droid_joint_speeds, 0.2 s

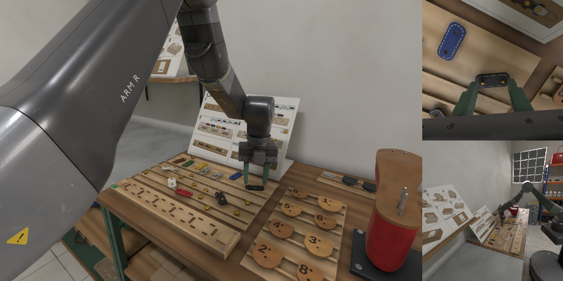R joints 18 58 66 0 55 -21, 619 -251 38, 0 0 -100, 6 -100 0, 47. Torso joints 461. Base. Camera 42 -203 381, 93 15 -35, 15 -99 -1

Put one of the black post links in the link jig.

[0.00, 0.08, 0.01, 0.00, -0.08, 0.00, 0.73, 0.001, 0.000, 0.000, 0.00]
